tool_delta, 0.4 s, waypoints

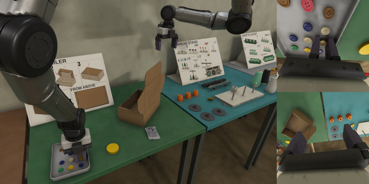R 154 242 974, 0 100 0, 89 0 46, 94. L -221 525 465, 0 100 0, 93 0 36, 17. Base. Camera 541, 0 48 88, 100 0 0

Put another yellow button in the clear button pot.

R500500500 L500500486500499500496 B500501501
